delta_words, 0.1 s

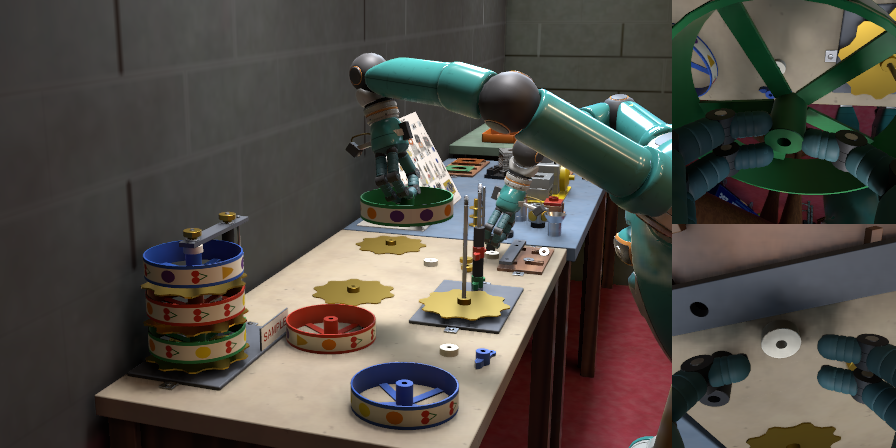R 370 564 2034, -28 96 6, -47 -8 -88, 43, tips 0 -30 129, 12 29 131, -12 29 130. L 122 343 1532, 27 92 -27, 47 12 87, 17, tips 0 19 130, 12 -16 131, -12 -14 130. Base. Camera 597, 0 24 97, 100 1 0

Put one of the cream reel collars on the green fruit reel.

R up 1t500500500i500499500m500500501 L right 18 up 18 away 19 cw 19 close 15t500482488i500517490m500513493 B500500500
